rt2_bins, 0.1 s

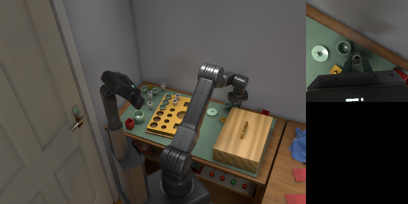R 681 306 66, 8 16 -98, 91 -41 0, 29. Base. Camera -374 -778 1445, 31 68 -66, 87 -49 -9

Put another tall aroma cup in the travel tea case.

0 128 128 131 128 128 128 206 128 128 128
